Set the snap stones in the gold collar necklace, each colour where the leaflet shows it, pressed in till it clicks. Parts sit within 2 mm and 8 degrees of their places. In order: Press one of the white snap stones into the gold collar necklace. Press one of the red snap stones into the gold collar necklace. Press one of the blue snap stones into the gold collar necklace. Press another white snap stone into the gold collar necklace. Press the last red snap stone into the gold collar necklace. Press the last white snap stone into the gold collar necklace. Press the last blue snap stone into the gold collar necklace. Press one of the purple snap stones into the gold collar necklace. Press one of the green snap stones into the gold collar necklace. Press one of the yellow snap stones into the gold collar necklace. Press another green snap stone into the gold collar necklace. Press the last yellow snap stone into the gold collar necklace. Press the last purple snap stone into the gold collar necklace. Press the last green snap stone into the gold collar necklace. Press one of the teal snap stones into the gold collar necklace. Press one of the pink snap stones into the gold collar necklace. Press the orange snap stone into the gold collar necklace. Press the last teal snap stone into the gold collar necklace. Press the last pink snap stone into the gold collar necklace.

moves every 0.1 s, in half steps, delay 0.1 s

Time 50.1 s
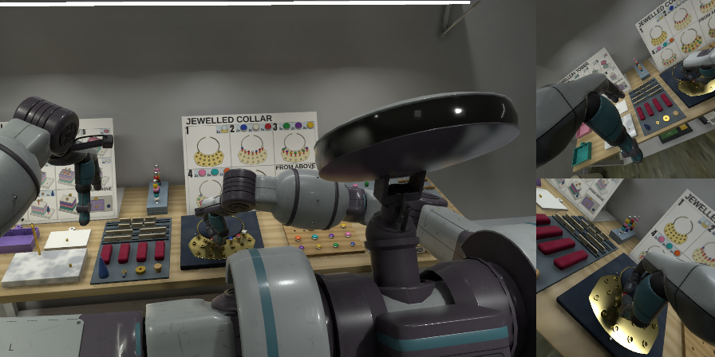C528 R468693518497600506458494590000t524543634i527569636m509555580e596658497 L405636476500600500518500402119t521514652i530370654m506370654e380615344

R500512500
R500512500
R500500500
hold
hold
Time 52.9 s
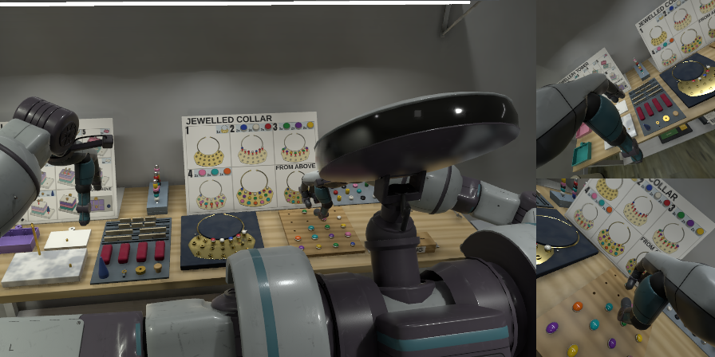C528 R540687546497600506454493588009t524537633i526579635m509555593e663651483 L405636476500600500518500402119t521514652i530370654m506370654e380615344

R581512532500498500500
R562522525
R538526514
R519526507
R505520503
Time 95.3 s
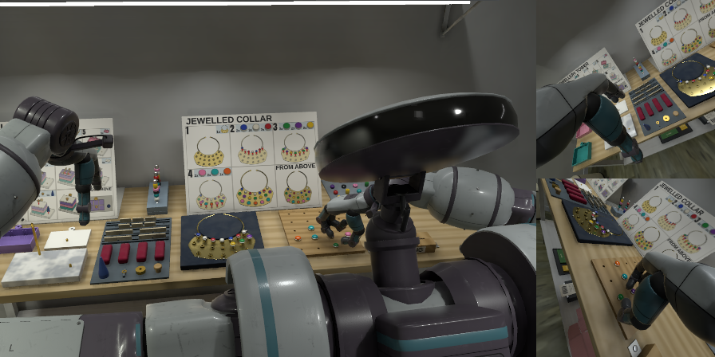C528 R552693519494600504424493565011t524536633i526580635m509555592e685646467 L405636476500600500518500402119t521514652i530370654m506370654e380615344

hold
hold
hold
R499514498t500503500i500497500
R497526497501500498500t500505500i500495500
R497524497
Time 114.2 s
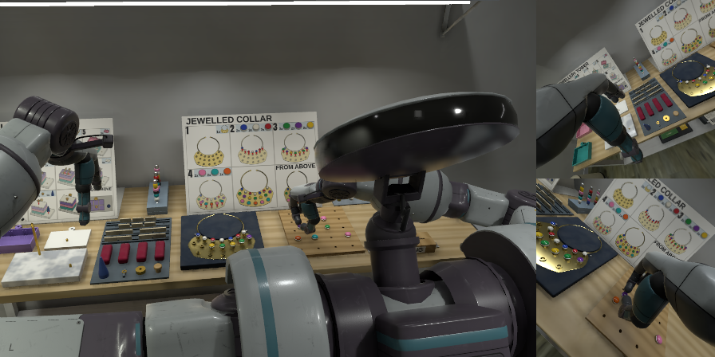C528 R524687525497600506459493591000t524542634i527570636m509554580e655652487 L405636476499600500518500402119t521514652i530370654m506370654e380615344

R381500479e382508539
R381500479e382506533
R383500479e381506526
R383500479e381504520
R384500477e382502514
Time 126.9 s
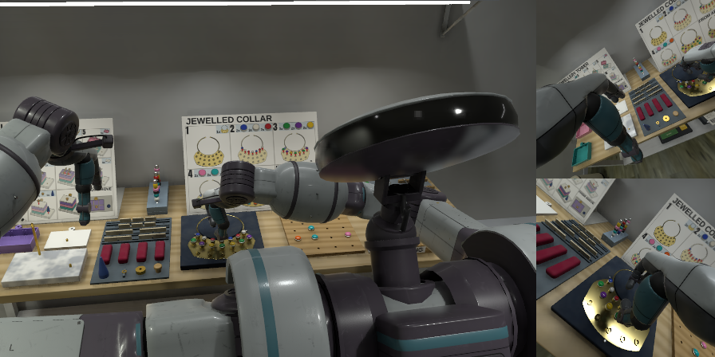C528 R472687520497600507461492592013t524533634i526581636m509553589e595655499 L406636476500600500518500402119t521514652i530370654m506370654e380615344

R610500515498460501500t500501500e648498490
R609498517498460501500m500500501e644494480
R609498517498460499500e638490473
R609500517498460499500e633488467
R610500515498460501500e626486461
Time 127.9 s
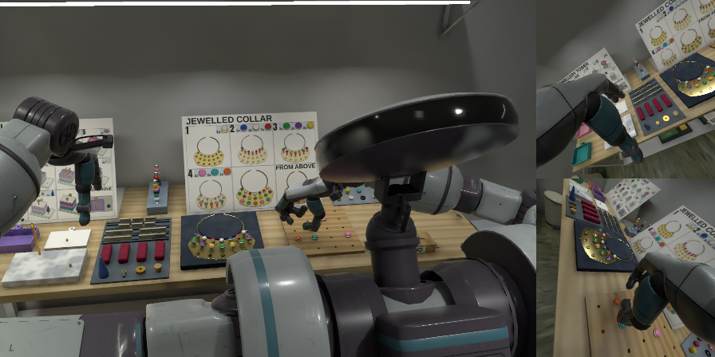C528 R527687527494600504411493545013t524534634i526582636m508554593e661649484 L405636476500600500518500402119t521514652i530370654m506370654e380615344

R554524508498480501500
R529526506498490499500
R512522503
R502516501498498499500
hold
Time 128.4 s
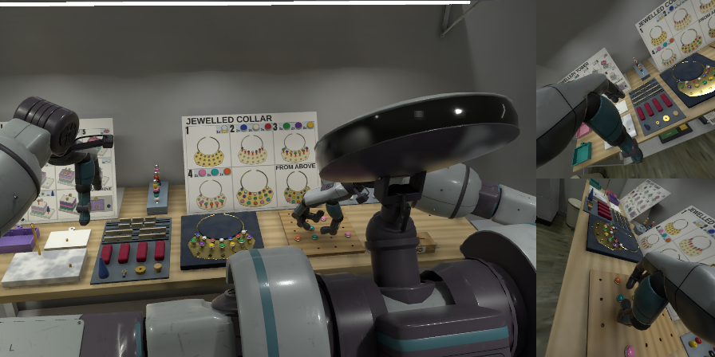C528 R537693529494600502406493534013t524534634i526582636m508554593e671650478 L405636476500600500518500402119t521514652i530370654m506370654e380615344

R500504500
hold
hold
R500502500i500499500
R498512499502502501500t501504500i501495500
R499524498t501505500i501494500e501502498
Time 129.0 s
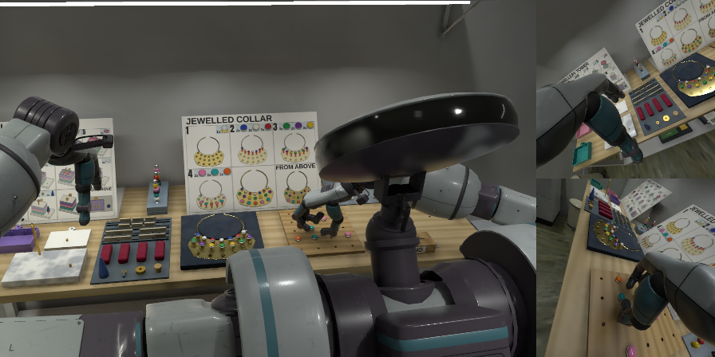C528 R537693528493600502406493533013t524534634i526582636m508554593e671651478 L405636476500600500518500402119t521514652i530370654m506370654e380615344

R499522498t500504500i501494500e501502498
Rt500502500i501494500
R500502500t500501500i501494500
Rt500502500i501494500
Rt500504500i500497500
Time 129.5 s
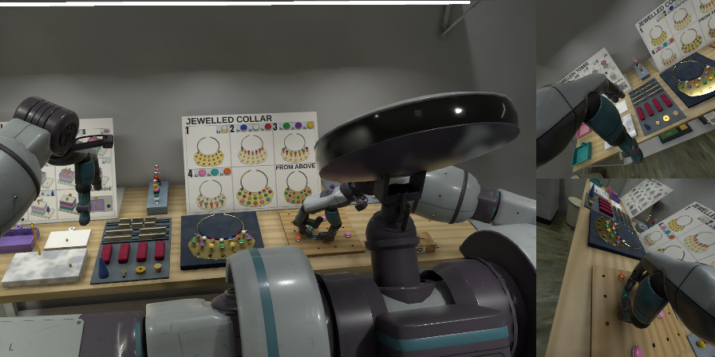C528 R537697528493600503406493534004t524539634i527573636m508554593e671652477 L405636476500600500518500402119t521514652i530370654m506370654e380615344

Rt500502498i500498498
R500500500t500503498i500496497m500500497
R500498500t501504497m500499496
Rt501506498i501493498
Rt501507497i501493497m500500496
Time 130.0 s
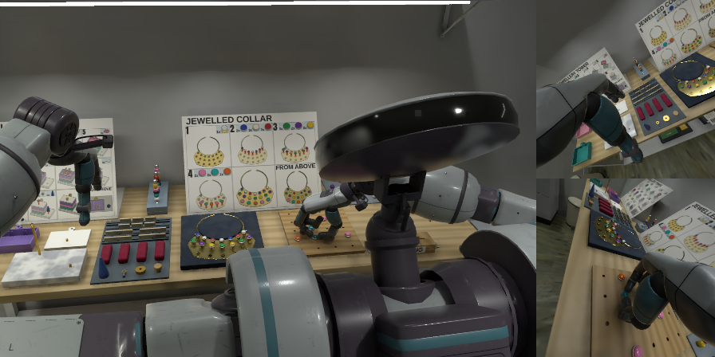C528 R537697528493600503406493534003t524539633i527571636m508554590e671652477 L405636476500600500518500402119t521514652i530370654m506370654e380615344

Rt501508497m500500496
Ri502492496m500500496
R500498500m500500496
R500486500
R494472498m500500496
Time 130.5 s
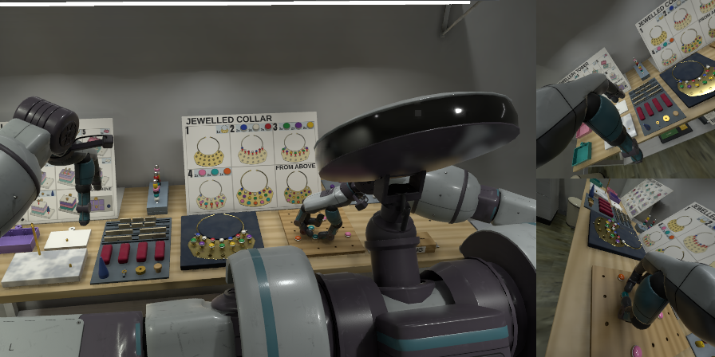C528 R537697528493600503406493534002t524539634i528571636m508554584e671651477 L405636476500600500518500402119t521514652i530370654m506370654e380615344

R475460491
R451456481m500501497
R422466473501500498500
R402480465e426496546
R392494463m500501499e415502548
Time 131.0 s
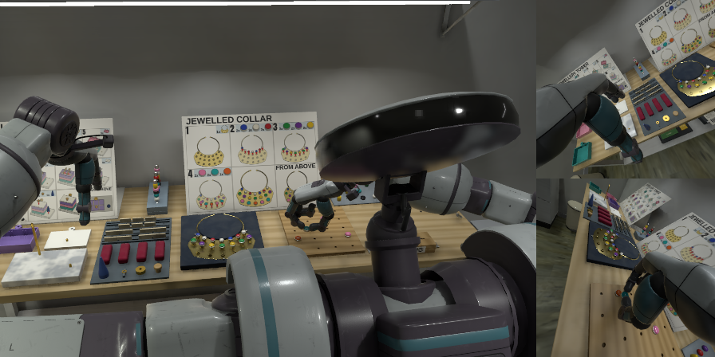C528 R528687525493600503406493534002t524539634i528571636m508555580e664649483 L406636476499600500518500402119t521514652i530370654m506370654e380615344

R392498463e412506543
R396502462e410510536
R402502464500500500500e413510531
R417504470e425510524
R434508476e440510517
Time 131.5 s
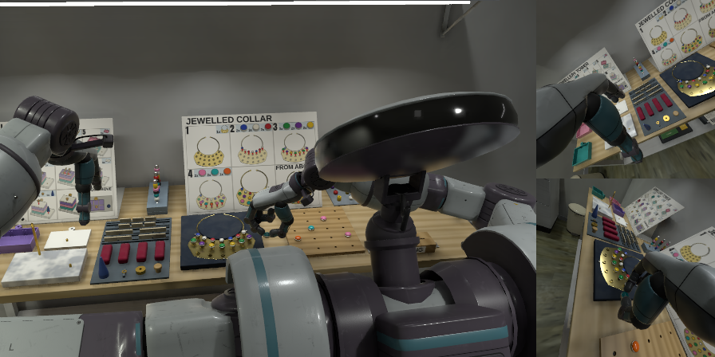C528 R501687515494600502406494534003t524539634i528571636m508556579e641651493 L405636476499600500518500402119t521514652i530370654m506370654e380615344

R456510486
R474514489
R489514495
R498512499
hold
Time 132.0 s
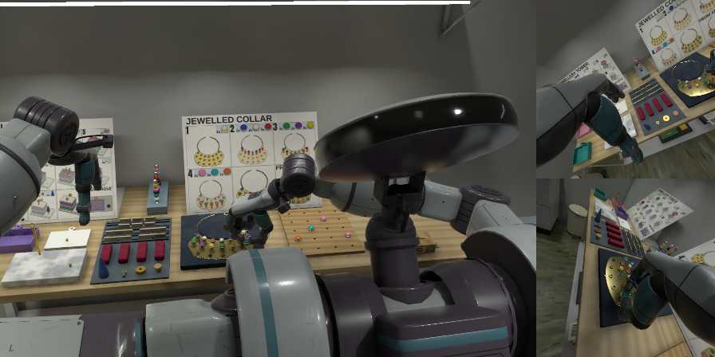C528 R490690511494600502406494534003t524539634i528571636m508556579e631653496 L405636476499600500518500402119t521514652i530370654m506370654e380615344

R500502500
hold
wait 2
R500504500499500502500
R501510498
R501512498
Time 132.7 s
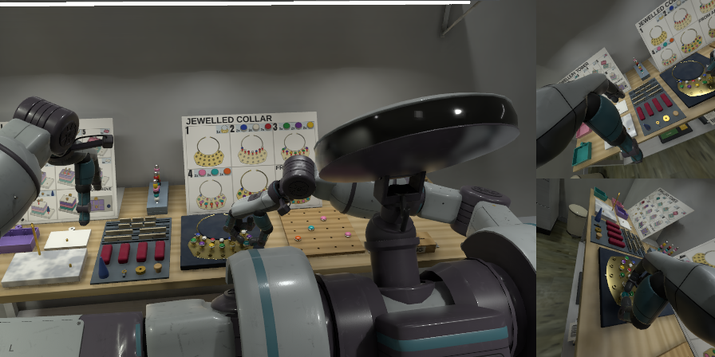C528 R490691511494600502406493534003t524539634i528571636m508556579e631654495 L405636476500600500518500402119t521514652i530370654m506370654e380615344

R500512500
R499510502
R500512500
R500512500
R500500500
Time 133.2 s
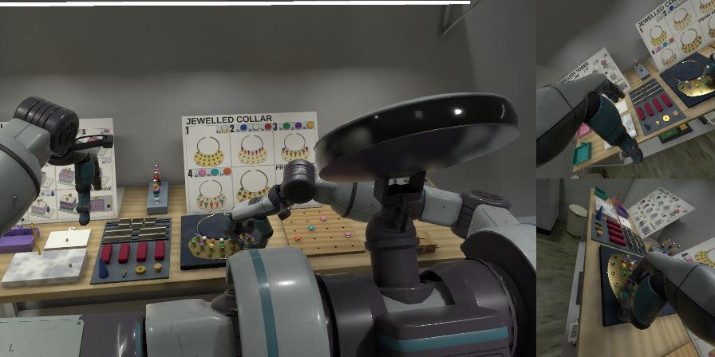C528 R490694511493600502406493534003t524539634i528571636m508556579e632656495 L405636476500600500518500402119t521514652i530370654m506370654e380615344

hold
hold
hold
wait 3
R501498498t501504499i500496498
R501494498t500499500i500501500
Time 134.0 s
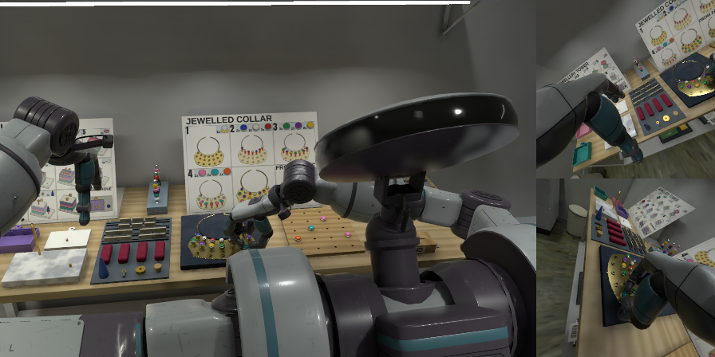C528 R490693511493600502406493534003t524540634i528571637m508556579e632656495 L405636476500600500518500402119t521514652i530370654m506370654e380615344

R500484500
R503472503
R523470516t500497500i499505500m500499504
R547474533500504500500t500495500i499508499m500500507
R570482550500506500500t500493500i498510499m500500507
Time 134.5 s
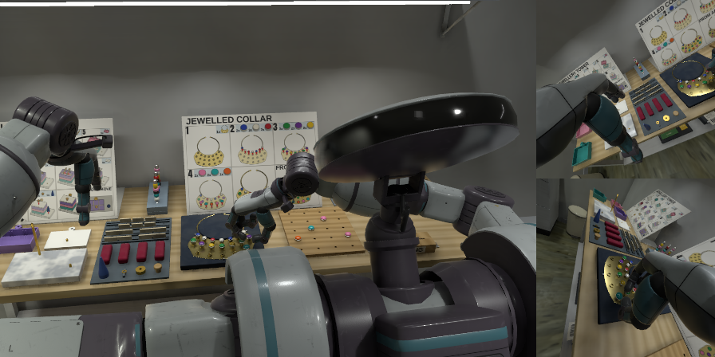C528 R493688513493600502406493534006t524538634i527574636m508555581e633654495 L405636476500600500518500402119t521514652i530370654m506370654e380615344

R583490560500508500500t500496500m500500508e569484481
R588498565500508500500t500499500m500500507e572484478
R588500565500508500500t500501500m500499506e569488475
R588500565498508499500e565488474
R590500565498508499500t500501500
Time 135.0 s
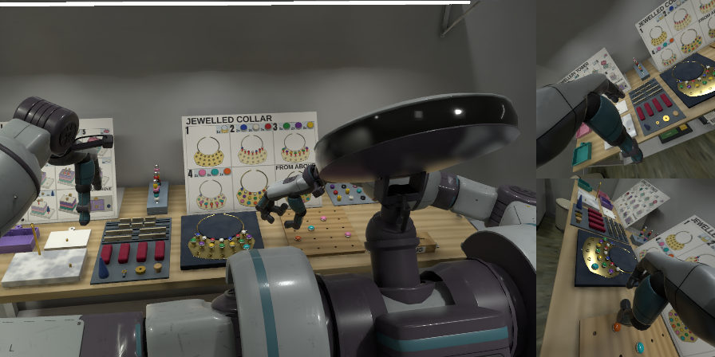C528 R514687529493600503409493541014t524534634i526582636m508554592e650650490 L405636476500600500518500402119t521514652i530370654m506370654e380615344

R590500565500508500500
R588502565500508500500
R583502561500506500500
R578506558501506498500e539490479
R564514546501506498500e529494483
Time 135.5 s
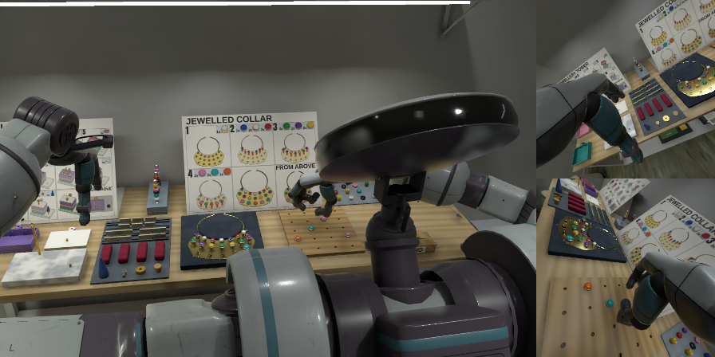C528 R537687546493600503412493546013t524534633i526582636m508554593e664649483 L405636476500600500518500402119t521514652i530370654m506370654e380615344

R548518536e523500485
R529524522500504500500e513506489
R515524512
R505520503
R502514501
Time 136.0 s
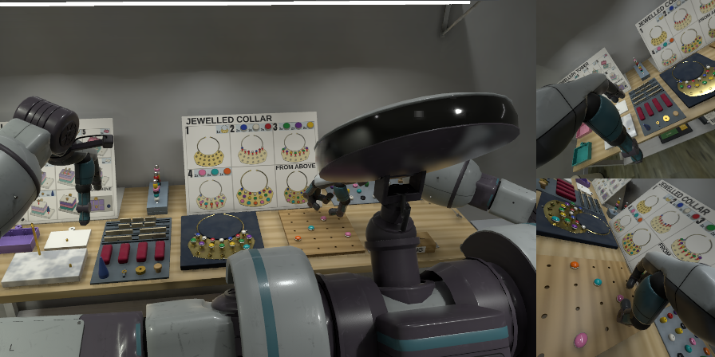C528 R546692553494600503413493549013t524534633i526582636m508554593e669649480 L405636476500600500518500402119t521514652i530370654m506370654e380615344

hold
hold
hold
R498512499t500503500i500496500
R497524497t500504500i501495500
R497524497501500498500i501495500
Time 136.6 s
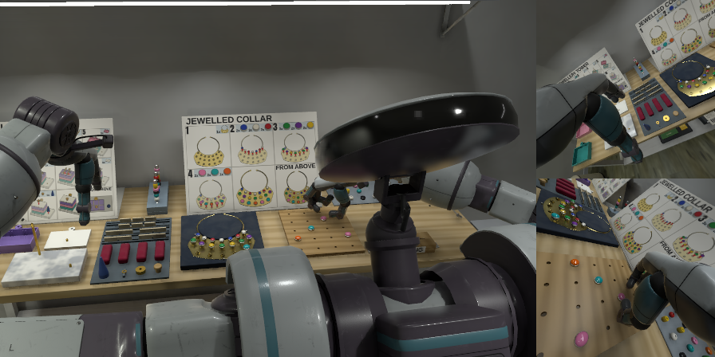C528 R546694553494600503413493549012t524535634i526582636m508554593e669650479 L405636476500600500518500402119t521514652i530370654m506370654e380615344

Rt500503500i501495500
R500502500i500495500
Rt500502500i500495500
Rt500503500i500495500
Rt500504500i501495500
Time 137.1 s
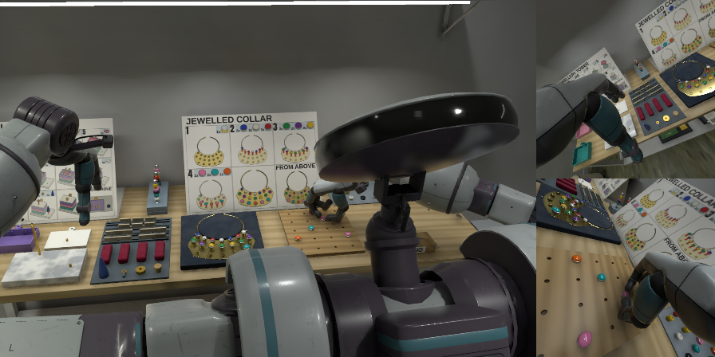C528 R546697552495600504413494549004t524539634i527574636m508554593e668651479 L405636476500600500518500402119t521514652i530370654m506370654e380615344

Rt500500499i500499499
R500498500t501502498i501497498m500500499
Rt501505497i501495497m500500496
Rt501507497i501493497
Rm500500496
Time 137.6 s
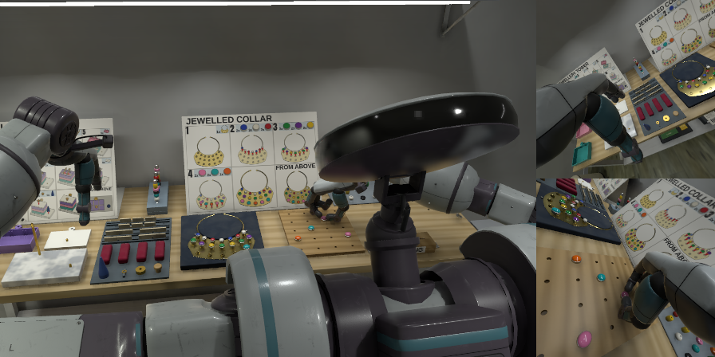C528 R546697552495600504413494549002t524540633i527572636m508554591e668651479 L405636476500600500518500402119t521514652i530370654m506370654e380615344

Rt500508497i501492497m500500496
R500498500m500500496
R498486499t501508497m500500496
R495470497m500500496
R476458483
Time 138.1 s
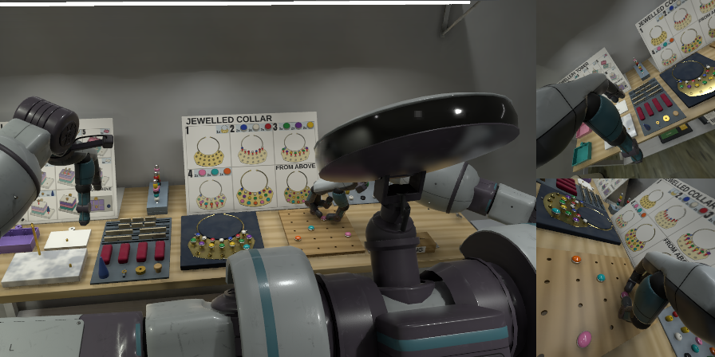C528 R546696552495600504413494549002t524540634i527571636m509554585e668651479 L405636476500600500518500402119t521514652i530370654m506370654e380615344

R453454467m500500496e483482516
R429466450e469488523
R413482437e460496527
R404494433i502493496m500502498
R402498432
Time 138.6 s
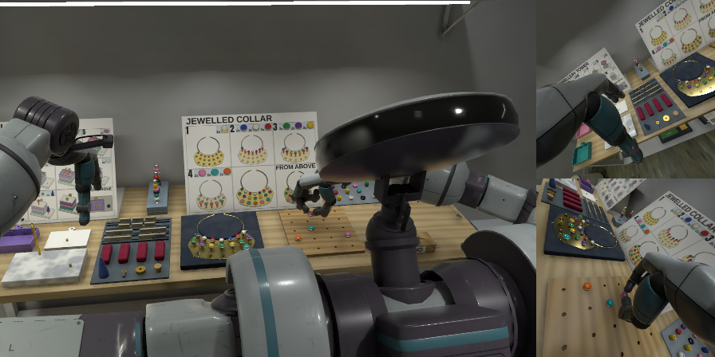C528 R532687543494600504413493549002t524540634i527571636m509554580e662648484 L405636476499600500518500402119t521514652i530370654m506370654e380615344

R403500431
R403502429e435512528
R403500431501498502500e428508528
R403500431e422508527
R406502433
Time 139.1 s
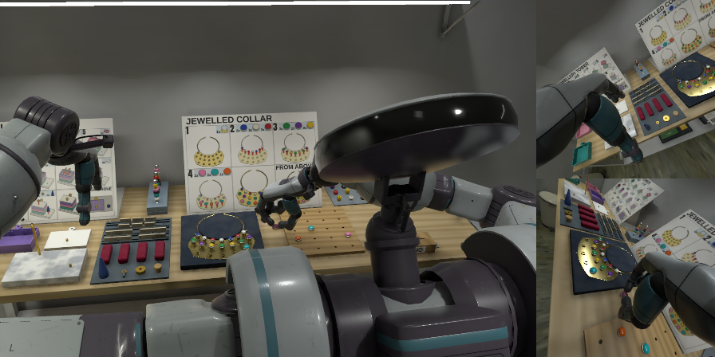C528 R507687525494600504413493549003t524540634i528571636m509556578e645651492 L405636476499600500518500402119t521514652i530370654m506370654e380615344

R411502437
R425504447
R439506457
R460512471e461508506
R476516481e479506503
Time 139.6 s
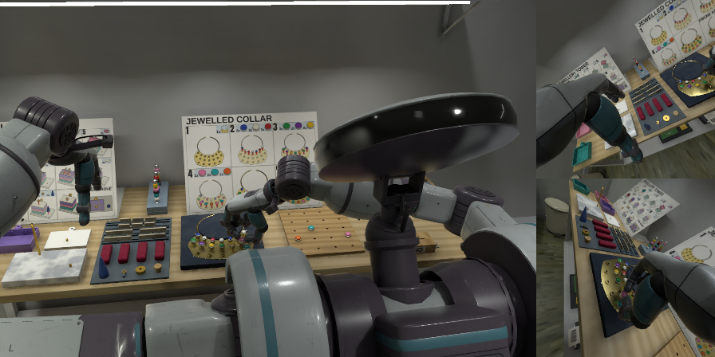C528 R486687510494600504413493549003t524540634i528571636m509556578e626655496 L405636476499600500518500402119t521514652i530370654m506370654e380615344

R489514493
R497512497
hold
hold
hold
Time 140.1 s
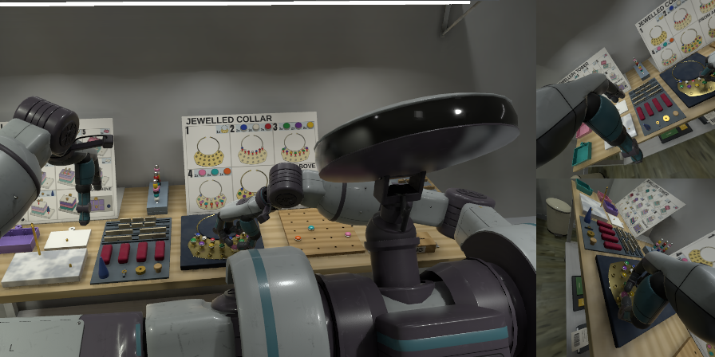C528 R483691507494600504413492549003t524540634i528571636m509556578e623656497 L405636476500600500518500402119t521514652i530370654m506370654e380615344

hold
R501502502500502500500
R501506502498502499500
R501510502498502499500
R500512500
R500512500
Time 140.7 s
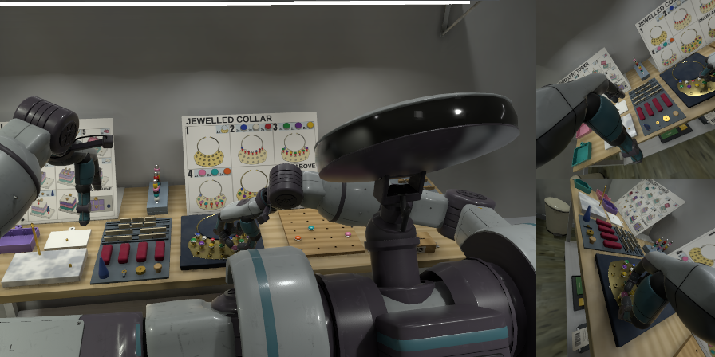C528 R483692508494600503414493550003t524540634i528571636m509556578e623657496 L405636476500600500518500402119t521514652i530370654m506370654e380615344

R500512500
R500512500
R500514500
R500514500
R500500500
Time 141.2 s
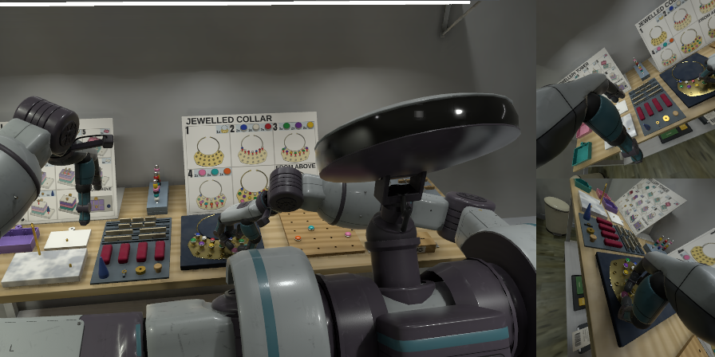C528 R483694507493600503414493550003t524540633i528571636m509556578e624658496 L406636476499600500518500402119t521514652i530370654m506370654e380615344

hold
hold
R500500500
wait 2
R500498500t501504499i500496498
R500494500t500501500i500499500
R500484500t500499500i500501500
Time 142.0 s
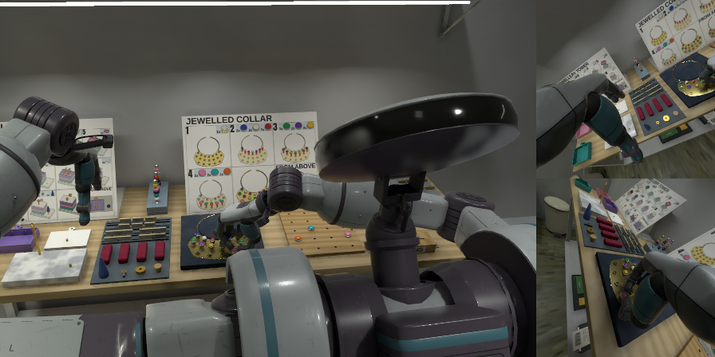C528 R483693507494600503414493550003t524540634i528571636m509556578e623658496 L405636476500600500518500402119t521514652i530370654m506370654e380615344

R504472501
R526468511500504500500t500497500i499505500m500499504
R552472524500506500500t500495500i499508500m500499507
R579482536500510500500t500493500i498509499m500500507e572482488
R594490542500512500500t500495499m500500508e586484481
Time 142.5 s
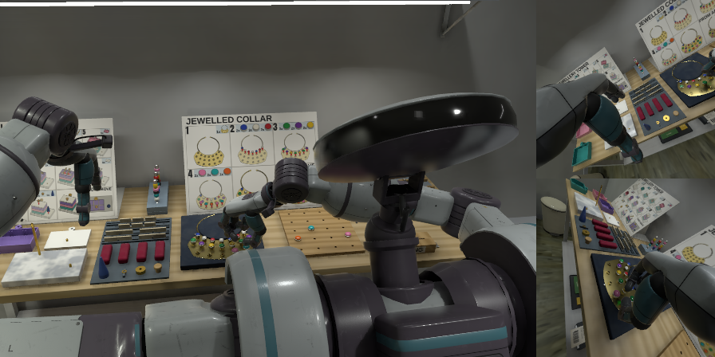C528 R488687510494600504415493552007t524538634i527576636m509555582e628655496 L405636476500600500518500402119t521514652i530370654m506370654e380615344

R602496544500512500500t500499499m500500507e592488475
R600500543498512499500m500499506e589492470
R596504542498512499500e581492468
R589506540501512498500e573492468
R574514534501510498500m500500501e559498472
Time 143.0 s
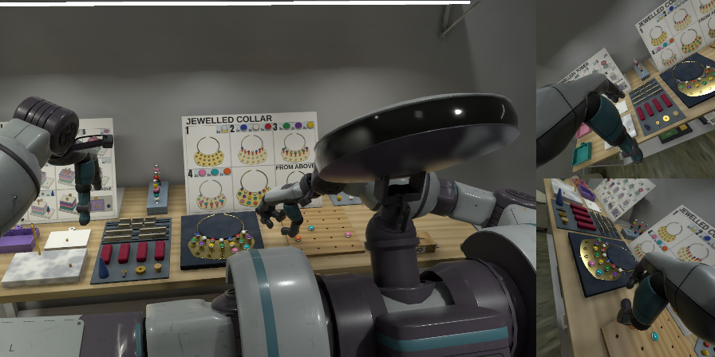C528 R513686521494600504421493561013t524535633i526582635m509554592e651652489 L405636476500600500518500402119t521514652i530370654m506370654e380615344

R555522525500508500500e544502476
R535528516
R516522509
R506518502
R500512500
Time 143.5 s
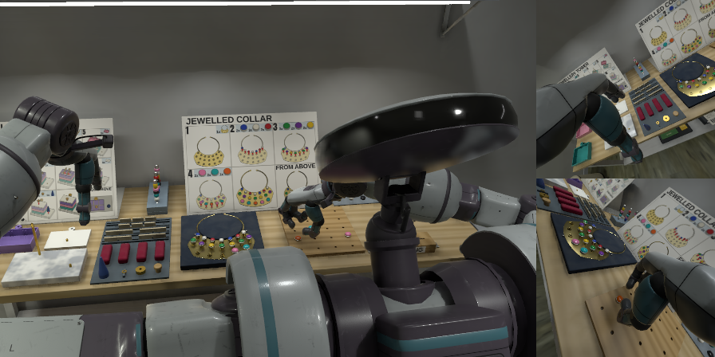C528 R526691527494600505424493565013t524535633i526582635m509554593e661653483 L405636476500600500518500402119t521514652i530370654m506370654e380615344

R500506500
hold
hold
hold
R499514498501502498500t500503500i500497500
R497528497t501504500i501495500
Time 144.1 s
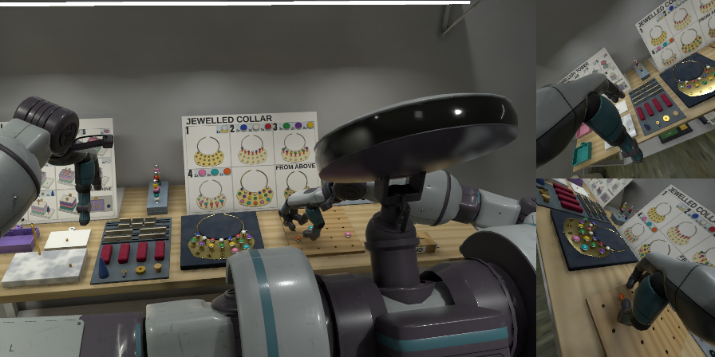C528 R526693527494600505424493565013t524535633i526582635m509554593e661654483 L405636476500600500518500402119t521514652i530370654m506370654e380615344

R497526497
R500510500t500503500i500495500
Ri500495500
Ri501495500
Rt500502500i501495500
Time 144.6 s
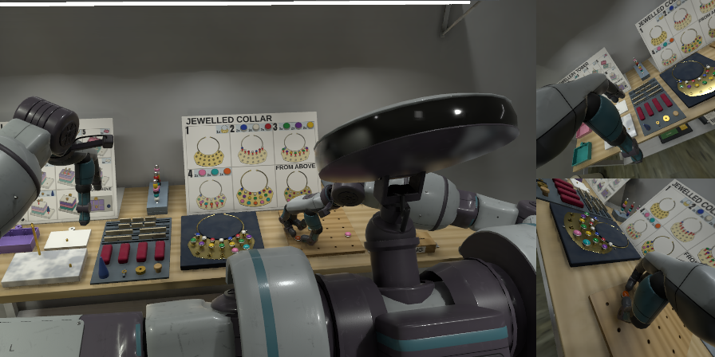C528 R526697526495600505425493566005t524539633i527575635m509554593e661656483 L405636476500600500518500402119t521514652i530370654m506370654e380615344

Rt500503500i501495500
Rt500499500i500499500
R500498500t500502499i500498498m500500499
Rt501505498i501495497m500500496
Rt501507497i501494496
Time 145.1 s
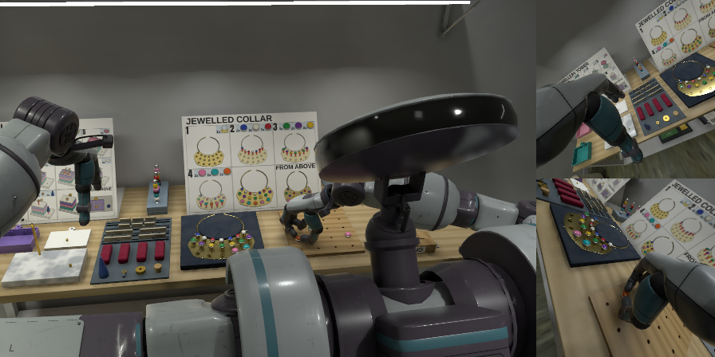C528 R526697526495600505425493566003t524540633i527572636m509554593e661656483 L405636476500600500518500402119t521514652i530370654m506370654e380615344

Ri501494497m500500496
Rt501505498i501495498m500500496
R500498500t500504499i500496499m500500496
R500488500m500500496
R496476499m500500496
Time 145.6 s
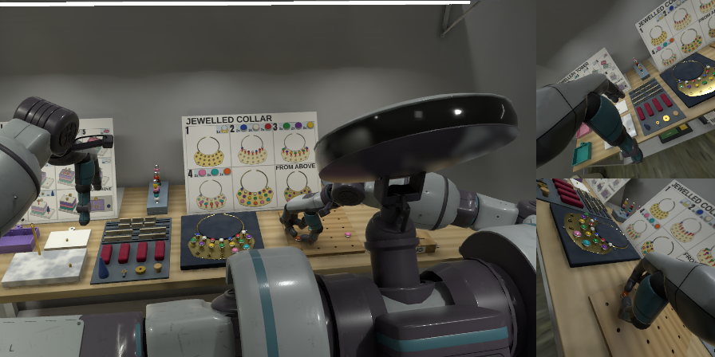C528 R526697526495600505425493566002t524540633i527571636m509555586e661656483 L405636476500600500518500402119t521514652i530370654m506370654e380615344

R481462493
R461456483
R435462472e444486533
R414476465e424494538
R403490460e411502538
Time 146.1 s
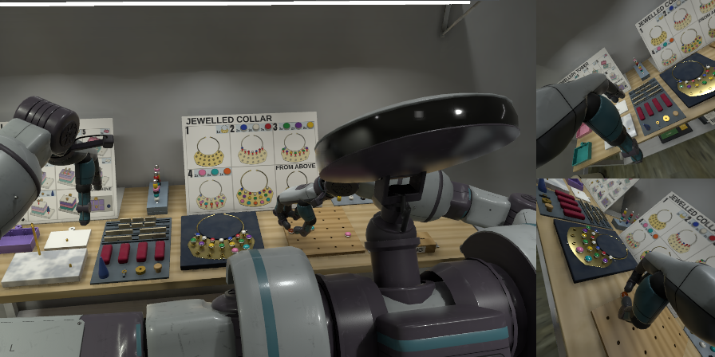C528 R518688523495600505425493566002t524540634i527571636m509555582e654653487 L406636476499600500518500402119t521514652i530370654m506370654e380615344

R401498459e406510533
R401500459e405510529
R403500460e405508524
R407502461e406508520
R414502465e415508515
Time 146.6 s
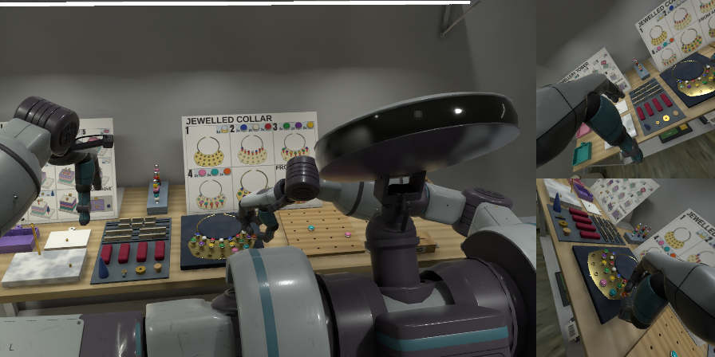C528 R493687513495600504425493566002t524540634i527571636m509555582e630655496 L405636476499600500518500402119t521514652i530370654m506370654e380615344

R429506471e429506510
R445508475499498502500
R463510484
R478514490
R490514497
